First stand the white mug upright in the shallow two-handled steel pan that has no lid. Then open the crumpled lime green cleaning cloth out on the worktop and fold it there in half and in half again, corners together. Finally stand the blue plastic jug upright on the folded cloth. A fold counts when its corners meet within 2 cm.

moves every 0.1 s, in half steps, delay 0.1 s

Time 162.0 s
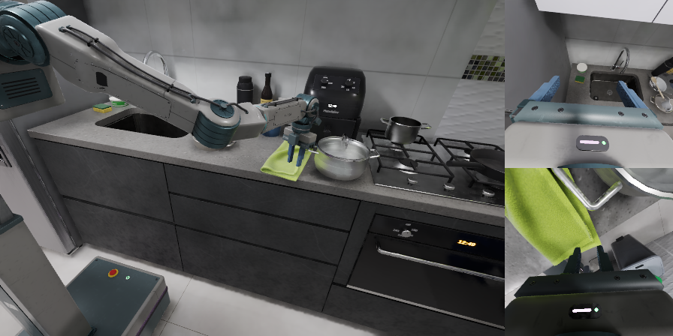C532 R546616443494600494570500428030e483555385 L264465526522558579596500473110e197447412

hold
hold
R497496499
hold
hold
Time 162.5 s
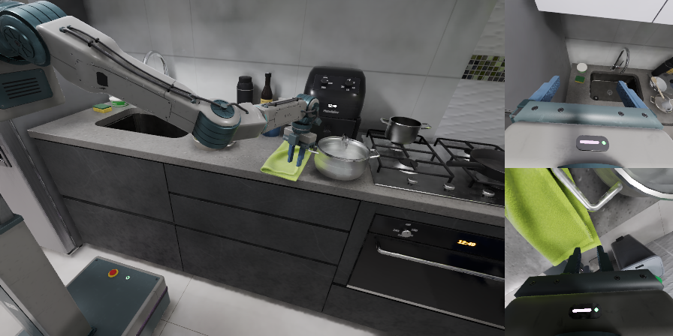C532 R546616443494600494570500428030e483555385 L264465526522558579596500473110e197447412

hold
R500502500500494500500
R503508501502486499497
R506514501504476495500
R506520501506468494500
R508522502507462493500
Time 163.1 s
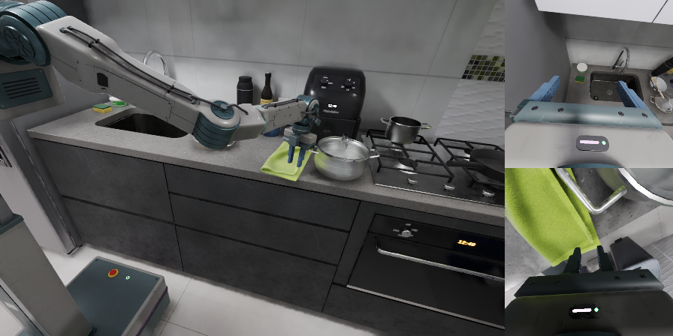C532 R547617443495600494574500432030e482556386 L264465527522558579596500473110e197447412

R508526502508460495500
R508530502508462495500
R507534503507466496500
R504538502505476497500
R503538501
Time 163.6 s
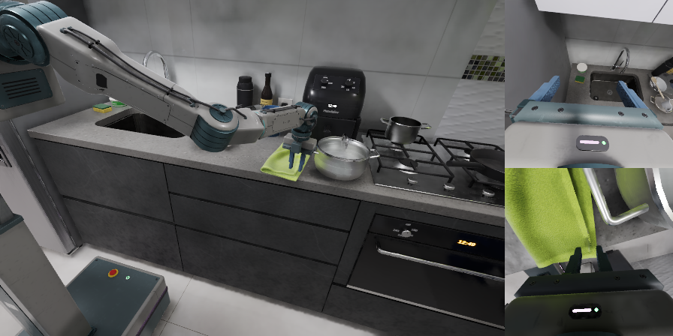C532 R549623444499600499588500453027e481558386 L264465526522558579596500473110e197447412

R500528500502494499500
R499514498
hold
R496500498499500498473
hold
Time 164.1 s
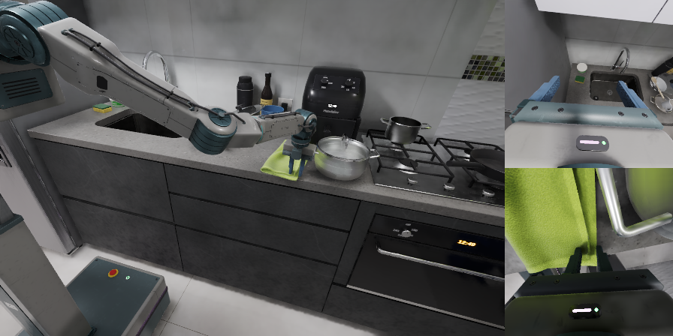C532 R549628444500600500591500459027e480561387 L264465527522558579596500473110e197447412

hold
R499498498500500500500
hold
hold
hold
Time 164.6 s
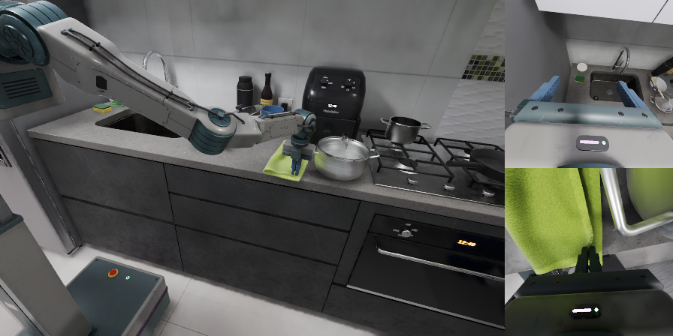C532 R549628444501600500591499459003e480561387 L264465527522558579596500473110e197447412

hold
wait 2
R493472500
R487448499
R482434490500502500500
R479440478
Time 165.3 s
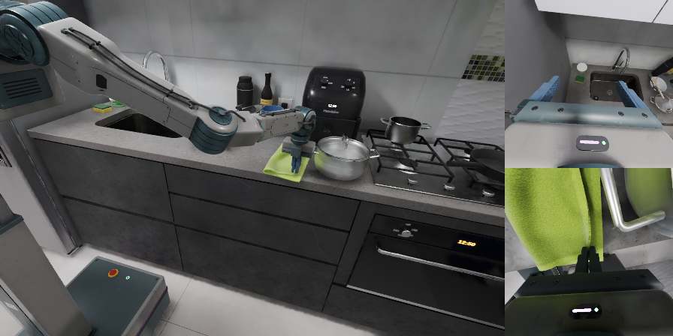C532 R549625444501600500591499459003e481559385 L264465527522558579596500473110e197447412

R481474469500504500500
R488510465
R493538469
R500546477501502502500
R500536486
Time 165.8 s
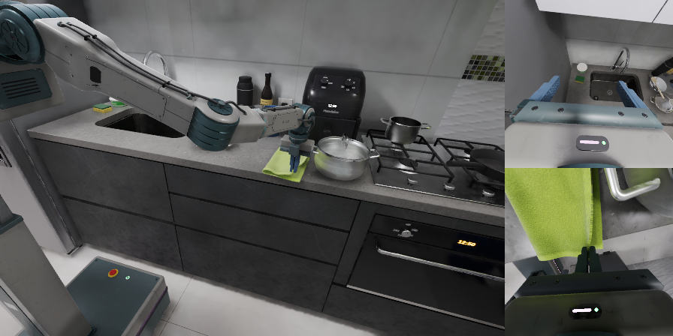C532 R546623439501600500590499457003e483553377 L264465526522558579596500473110e197447412

hold
R500504496
hold
hold
hold
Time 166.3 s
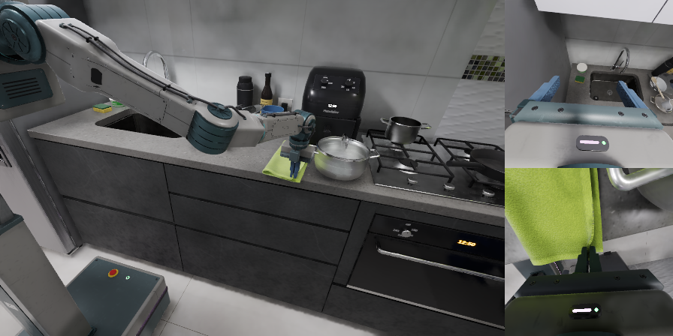C532 R546627438500600500590500457003e482555377 L264465527522558579596500473110e197447412

hold
hold
R501500497
R501500494500502500540
R501500494500502500540
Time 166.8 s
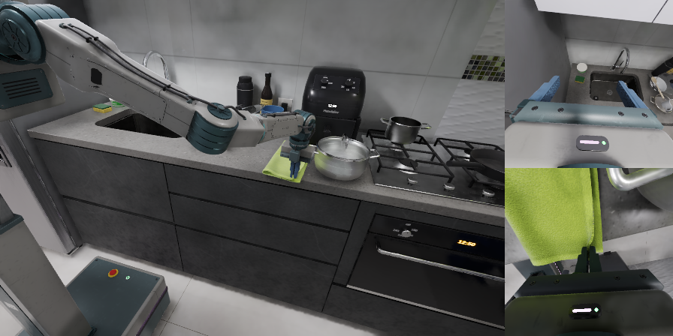C532 R547627438500600500590500457003e482555377 L264465527522558579596500473110e197447412

R500498496499502498540
R499498498499500498540
R499498498500500500532
hold
hold
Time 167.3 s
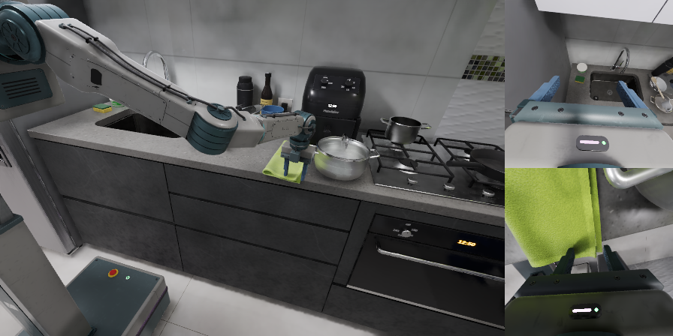C532 R547628437500600500590500456056e481555377 L264465527522558579596500473110e197447412

hold
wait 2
R497492499
R497470502501502497500
R494446506502506499510
R488440519503518498500
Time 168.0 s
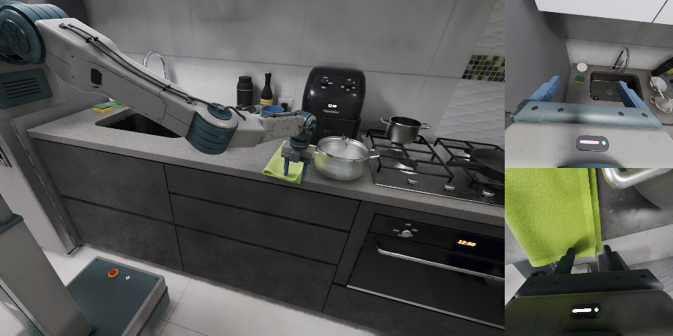C532 R547627437500600500590500456056e482555377 L264465527522558579596500473110e197447412

R482446535505532497519
R476460548507542496500
R475468554507548496508
R477474557508550495500
R480478559507550493503
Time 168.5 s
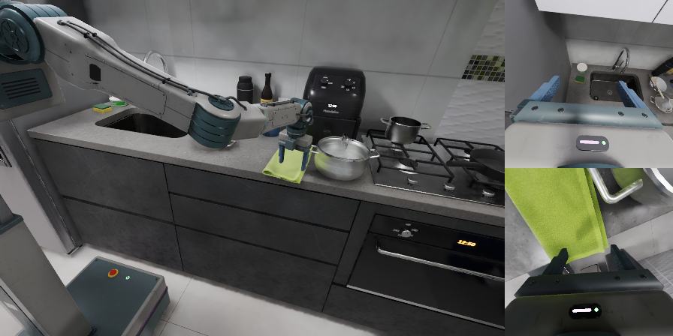C532 R544618444503600503579499439083e483550375 L264465526522558579596500473110e197447412

R488482560507550493500
R495488560506550494500
R503492562506550494500
R511496564505550492500
R516498563504550491500
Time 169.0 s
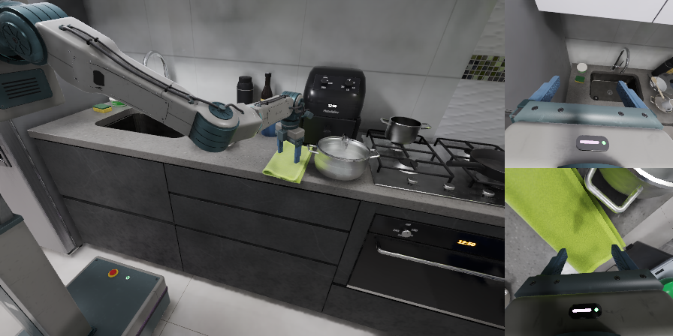C532 R542615456508600505554500416086e482557382 L264465526522558579596500473110e197447412

R518500562504550491500
R518502559504550491500
R518506555504548491500
R519514545502546492500
R521524537502544492500
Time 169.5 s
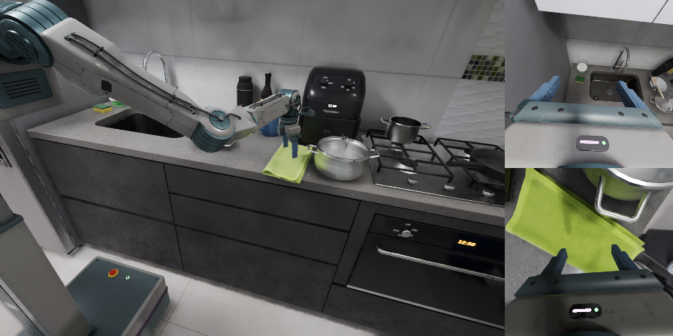C532 R546616468515599503522500402086e478565398 L264465527522558579596500473110e197447412

R520536528500540493500
R518546522500536493500
R513550513499524494500
R506550506500514496500
R501536502
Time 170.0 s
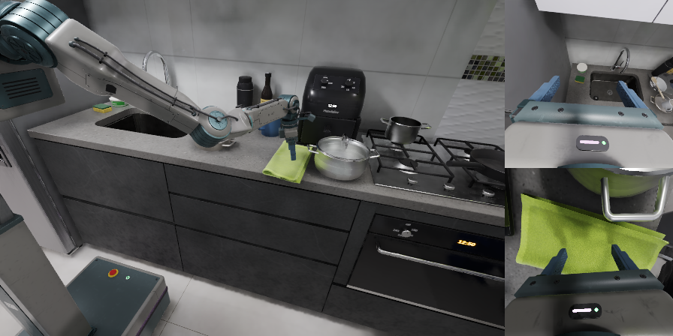C532 R550624474520598499495500400086e474568411 L264465527522558579596500473110e197447412

R497520499
R482506504
R464500511500498500500
R450500517500496500500
R442500520500494500500
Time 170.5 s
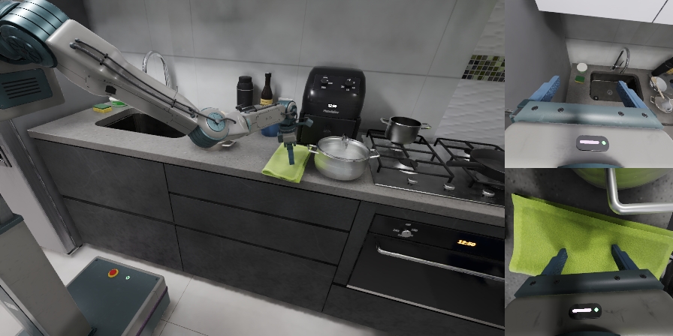C532 R549628475521598498493500400086e473571413 L264465526522558579596500473110e197447412

R438500522500494500500
R436500521500494500500
R436500521501494502500
R438500525501492502500
R445500532
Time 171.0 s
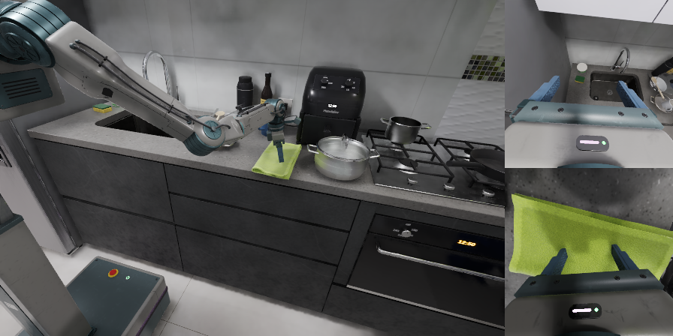C532 R538628479522598499497500400086e470575409 L264465527522558579596500473110e197447412

R454500540500492500500
R468500543
R479500546500494500500
R489500535
hold
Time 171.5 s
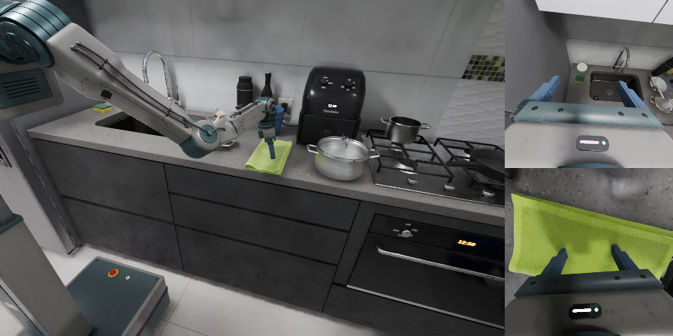C532 R530628487522598500501500400086e466579413 L264465526522558579596500473110e197447412

R497500507501498502500
hold
hold
hold
R499478498500500500497
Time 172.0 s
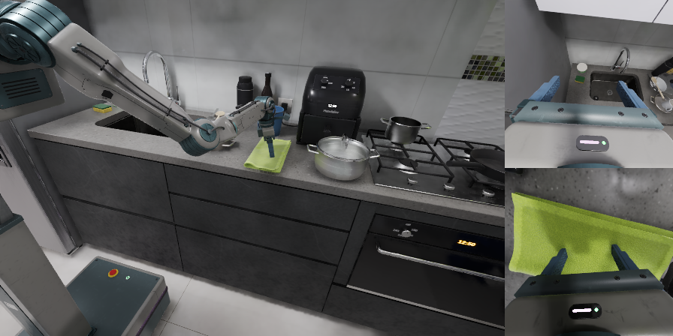C532 R529628489521598501502500400086e465579415 L264465526522558579596500473110e197447412

R499454494498500501490
R495434470499500506490
R490426438500502512460
R484438402502504518464
R479454379501504521500
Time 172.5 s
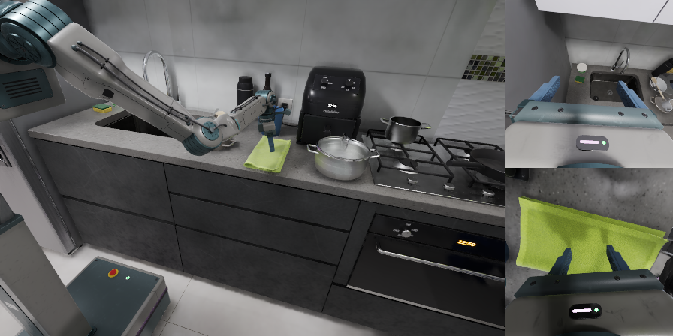C532 R529621486519598500502500400056e469576411 L264466527522558578596500473110e197447412

R475476365500504523500
R473490366499504524500
R476498383499504522500
R480500407499502517500
R485500441500502512500
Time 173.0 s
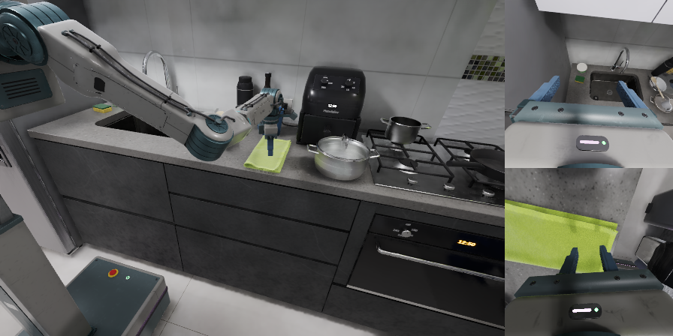C532 R525616462505600500499500400041e479562383 L264465526522558579596500473110e197447412

hold
hold
hold
hold
hold
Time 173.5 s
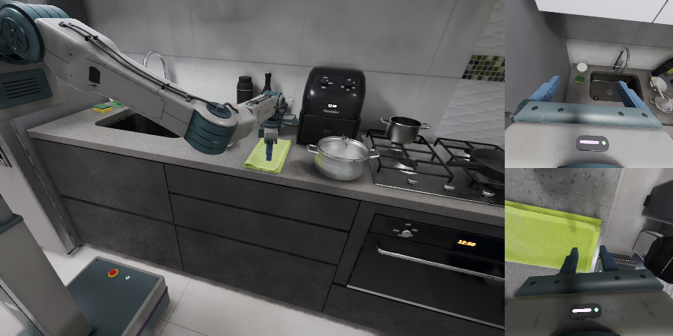C532 R523616455500600500498500400041e482554375 L264465527522558579596500473110e197447412

hold
hold
R498496497
R497496495
hold
R498496497
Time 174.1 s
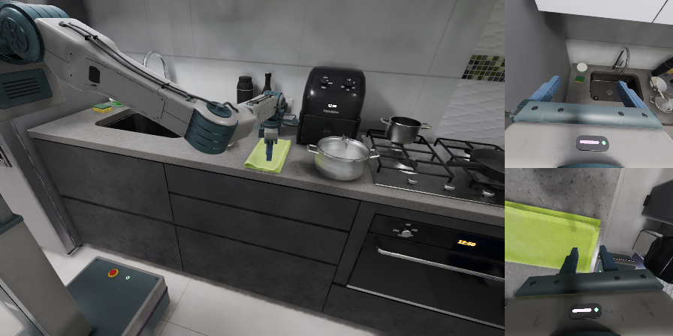C532 R523616455500600500498500400041e482553374 L264465527522558579596500473110e197447412

hold
hold
R499498498500492500500
R501502497500482500497
R502504496500470500500
R502506496500460500500
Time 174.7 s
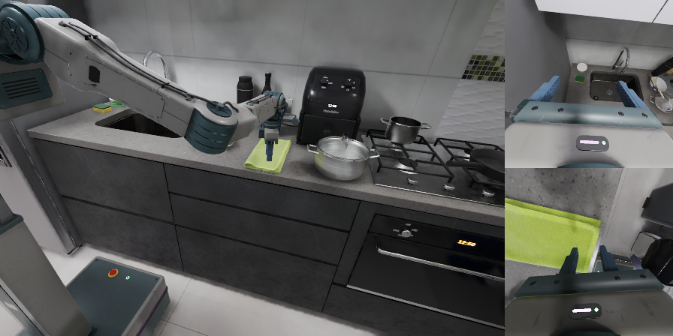C532 R523616454500600500503500400041e482553374 L264465527522558579596500473110e197447412

R504506495500456500500
R504508495499452498500
R506508494499452498500
R504508495500452500497
R504508495500452500500
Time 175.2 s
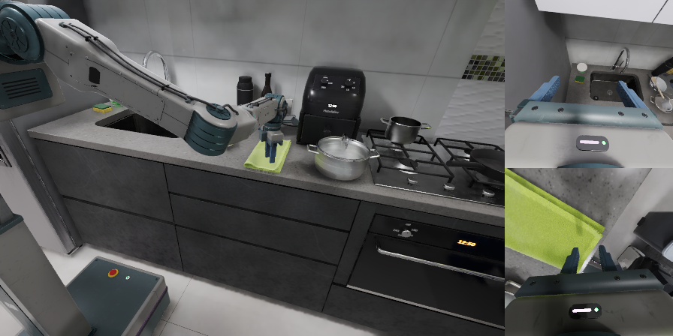C532 R524618454501600500533500406035e481555375 L264465527522558579596500473110e197447412

R504508495500452500500
R504508495500452500500
R504508495500452500500
R504508495500452500500
R504508495500452500497
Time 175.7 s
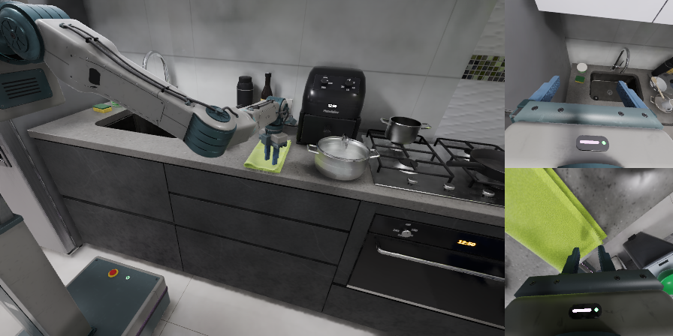C532 R525621453500600500562500422035e481556375 L264465527522558579596500473110e197447412

R504508495500452500500
R505508497502452499500
R505510497502454499500
R504514495499458498500
R502526496499468498500
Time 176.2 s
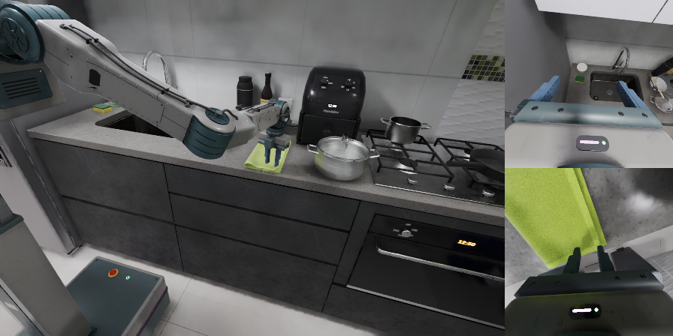C532 R527623453500600500584500446032e480557376 L264465527522558579596500473110e197447412

R501534497500480500500
R499530498500490500500
hold
R497506499500498500497
R497500499500500500490
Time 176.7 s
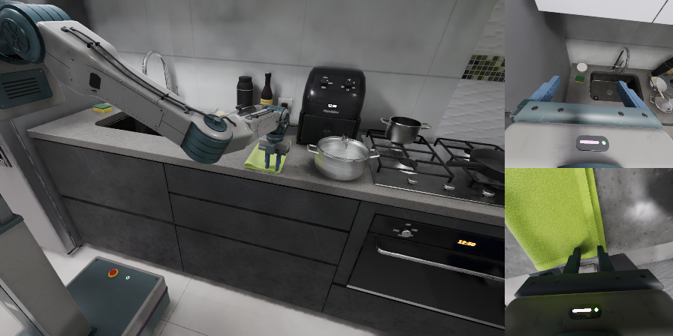C532 R527628452500600500590500456032e478562377 L264465527522558579596500473110e197447412

R497500499500500500490
R499500498500500500490
R499498498500500500490
R499498498500500500492
R499498498500500500494
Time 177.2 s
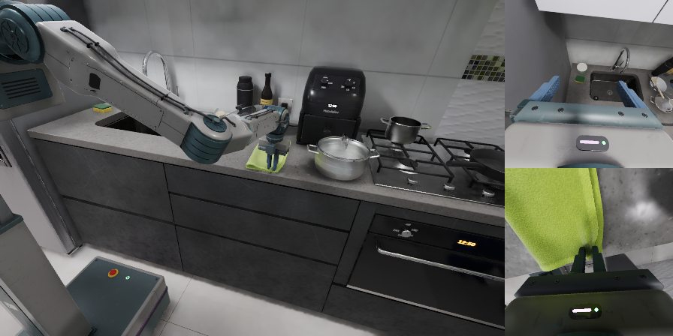C532 R527628452500600500590500456010e478562377 L264465527522558579596500473110e197447412

R499498498502500499495
hold
hold
hold
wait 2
R496480498
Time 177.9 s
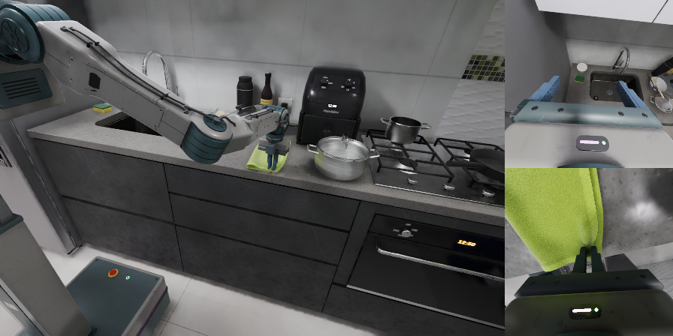C532 R527628452500600500590500456008e478562377 L264465527522558579596500473110e197447412

R496464498
R501464497500498500500
R507478496500496500500
R511500495500494500500
R514516496
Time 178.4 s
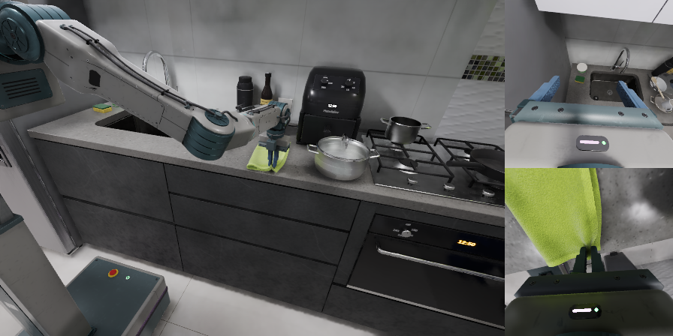C532 R527624452500600500590500457008e480558376 L264465526522558579596500473110e197447412

R510518496500496500500
hold
hold
hold
hold
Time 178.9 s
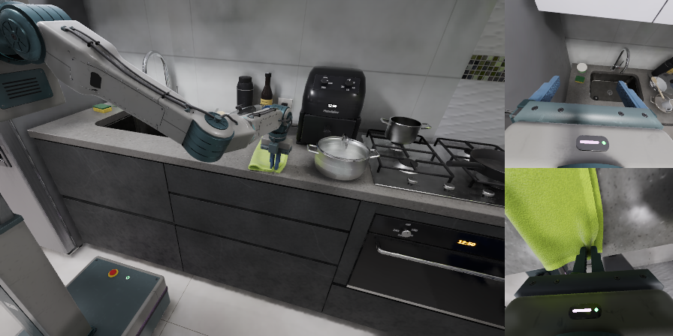C532 R529627452500600500591500459008e479560377 L264465527522558579596500473110e197447412

hold
R499498498500500500534
hold
hold
hold
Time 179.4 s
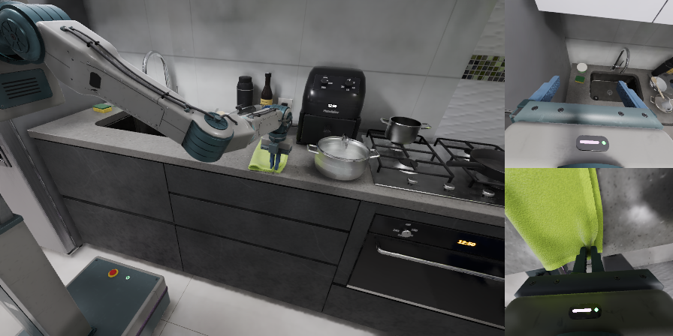C532 R529627452500600500591500459016e479561377 L264465527522558579596500473110e197447412

hold
hold
hold
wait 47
R499492498
R497472499499502498500
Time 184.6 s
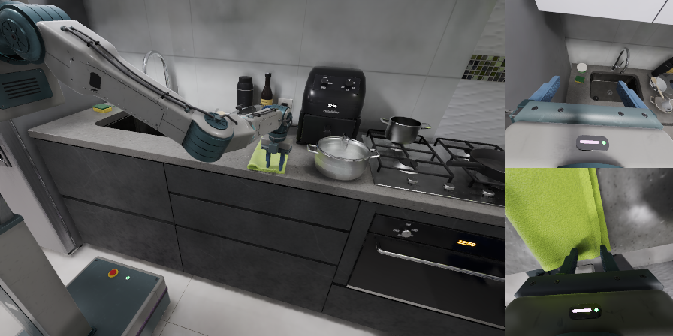C532 R529627452500600500591500459042e479561377 L264465527522558579596500473110e197447412

R497450499499506498500
R493448500500518500500
R489458502500530500500
R487474501500540500500
R486484504500546500500
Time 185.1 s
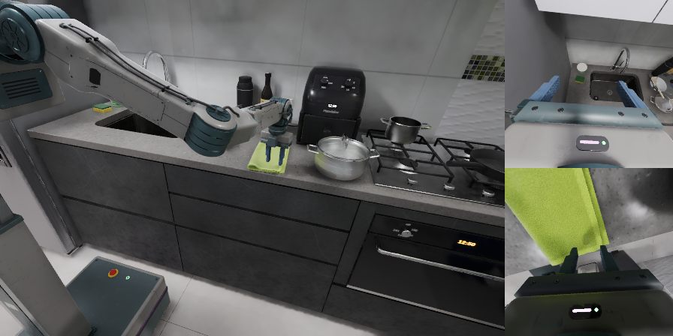C532 R528620452501600500587499450042e481556376 L264465526522558579596500473110e197447412

R486492504500548500500
R484494505501548502500
R483494503500548500500
R483494503500548500500
R484494501500550500500
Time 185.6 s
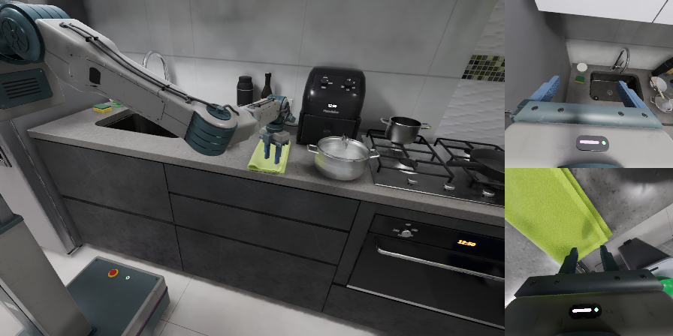C532 R526619453500600500566500425042e481555375 L264465527522558579596500473110e197447412

R485494502502550499500
R485494502502548499500
R485494502500548500500
R485494502500548500500
R485494502500548500500
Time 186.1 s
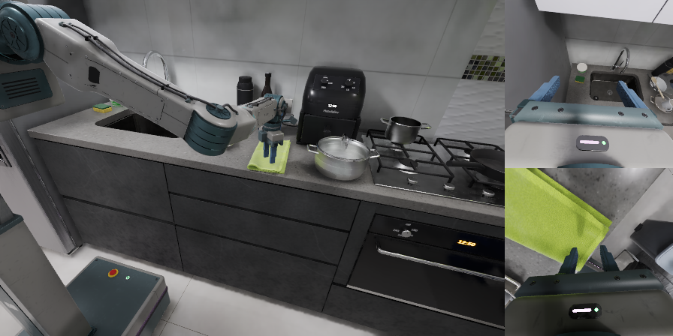C532 R523618454501600500535500406042e481555374 L264465527522558579596500473110e197447412

R483494503500548500500
R483494503500548500500
R484494505501550502500
R486494504501550502500
R486494504502548499500
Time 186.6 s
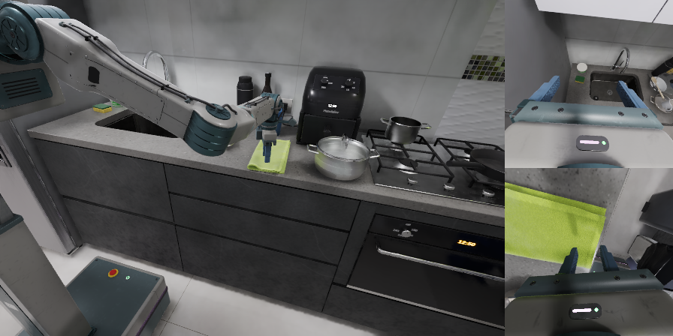C532 R520618455500600500505500400042e481555374 L264465527522558579596500473110e197447412

R486494504502546499500
R487494501500540500500
R488494500500532500500
R493494500500522500500
R496496500
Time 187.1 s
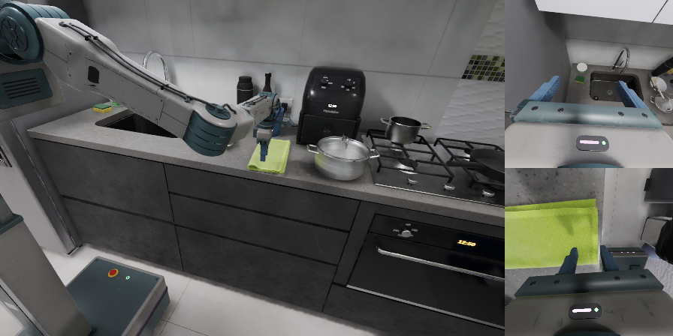C532 R518617456500600500477500403042e481554373 L264465527522558579596500473110e197447412

hold
hold
hold
R507510493500498500500
R516526488500496500500
R523544483500494500500
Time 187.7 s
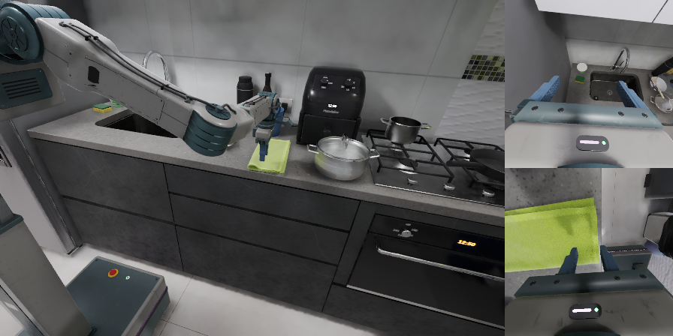C532 R518617456500600500474500403042e481555374 L264465527522558579596500473110e197447412

R523554483500494500500
R516552488
R509542492
R502526496
hold
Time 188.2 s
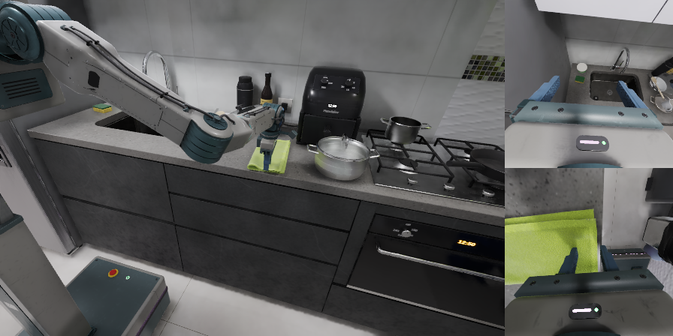C532 R522627453500600500477500403042e478561375 L264465527522558579596500473110e197447412

hold
R498500497500498500460
R499502498500498500460
R499502498500500500460
hold
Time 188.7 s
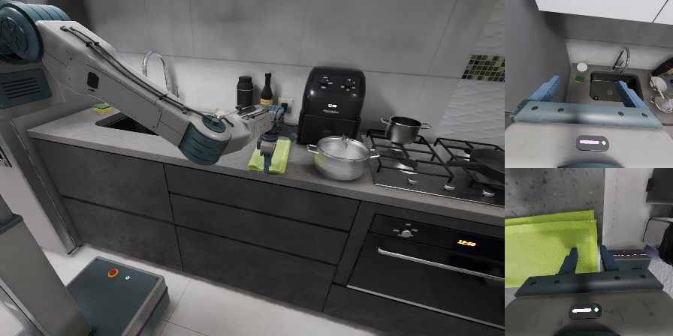C532 R522629453500600500477500403043e478562375 L264465527522558579596500473110e197447412

hold
R498500497500500500490
R498500497500500500495
R499500498500500500492
R499500498500500500492
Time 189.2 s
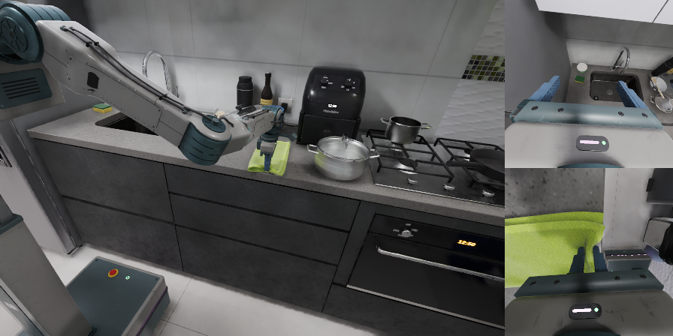C532 R522629453501600500477500403016e478562375 L264465527522558579596500473110e197447412

R499500498498500501492
R499500498498500501495
hold
R499500498500500500495
hold
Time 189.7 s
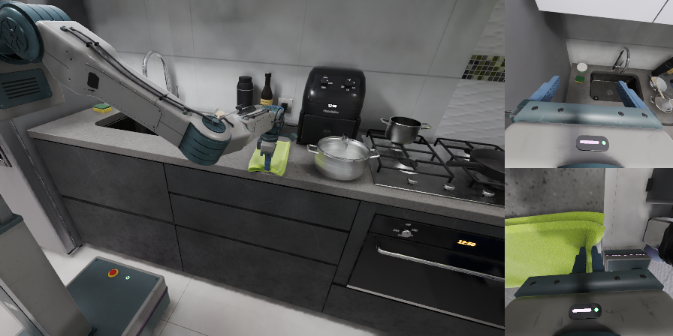C532 R522629453500600500477500403009e478562376 L264465527522558579596500473110e197447412

hold
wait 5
R500474507
R503448520
R506412536
R509392553
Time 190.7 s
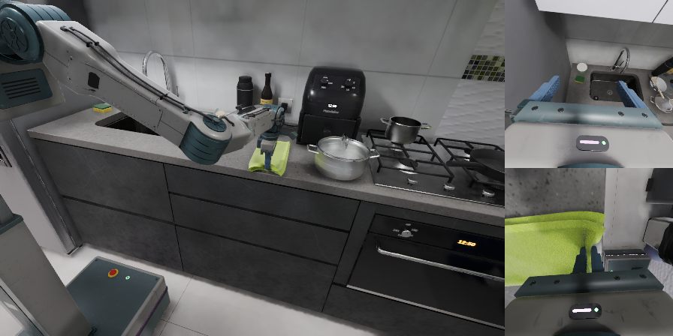C532 R523626454500600500477500403008e478561376 L264465527522558579596500473110e197447412

R514386571
R517394588
R522416604
R525440616
R526474621
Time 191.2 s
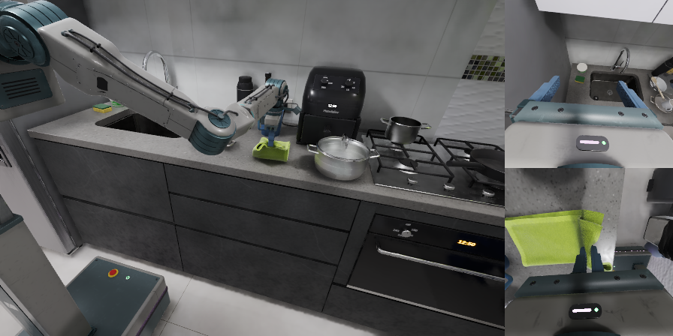C532 R526607468500600500477500403008e479563392 L264465526522558579596500473110e197447412

R524504622
R521532614
R518550604
R518560593
R516562582
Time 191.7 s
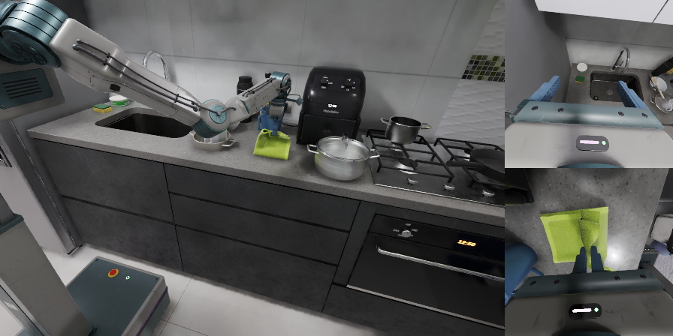C532 R531608491499600500477500403008e472566424 L264465527522558579596500473110e197447412

R515558569
R511550555
R507534534
R502518518
R500506504
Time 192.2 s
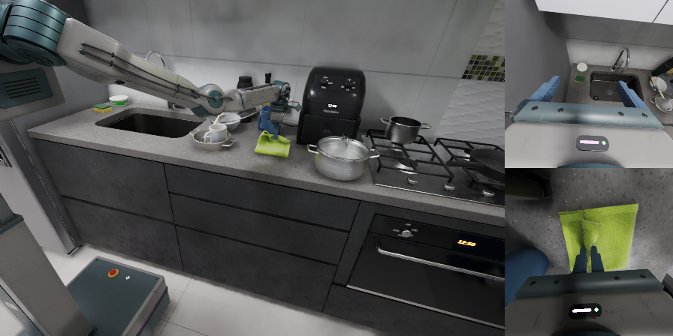C532 R534619505500600500477500403008e468558444 L264465527522558579596500473110e197447412

hold
hold
hold
R500504512503500498500
R503510524506500494500
